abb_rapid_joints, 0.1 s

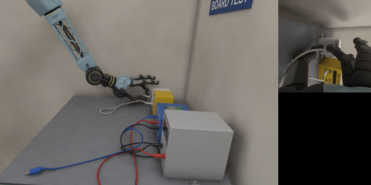R joints -26 83 -21 72 46 -35 7, 1032 96 49, 89 -27 -38, 32 -25 91, 4, tips 0 -13 176, 30 95 176, 0 14 177, -30 95 176. Torso joints 684. Camera 413 -744 378, 55 79 -29, 83 -55 7
MoveAbsJ [-26.3,83.0,-21.5,72.5,46.5,-35.1,6.6], vmax, fine, tool0;
g_MoveTo 4.0;
Set_thumb [0.0,-13.5,176.0];
Set_index [30.3,95.0,176.2];
Set_middle [0.0,13.8,177.3];
Set_ring [-30.3,94.6,176.3];
Set_torso [684.3];

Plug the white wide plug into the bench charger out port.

MoveAbsJ [-25.4,83.7,-21.4,70.9,46.7,-33.4,6.1], vmax, fine, tool0;
g_MoveTo 0.0;
Set_thumb [0.0,7.4,166.0];
Set_index [30.3,94.0,176.2];
Set_middle [0.0,-19.6,160.5];
Set_ring [-30.3,95.0,176.1];
